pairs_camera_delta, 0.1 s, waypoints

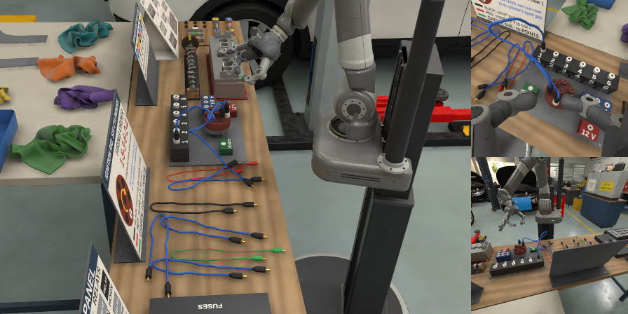R 15 -272 1918, -68 72 12, -46 -55 69, 32, tips 0 -29 158, 30 123 159, 0 26 160, -30 125 156. Base. Camera 1171, 3 -80 -60

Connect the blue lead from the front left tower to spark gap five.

position x=-13 y=-1 z=-22 rotation rx=+3.4 ry=+6.2 rz=-2.2 grip=-3 thumb thumb_x=+0 thumb_y=+2 thumb_z=-1 index index_x=+0 index_y=+2 index_z=-2 middle middle_x=+0 middle_y=-4 middle_z=-1 ring ring_x=+0 ring_y=-1 ring_z=+1 | base forward=+0 left=+0 turn_left=+0.0
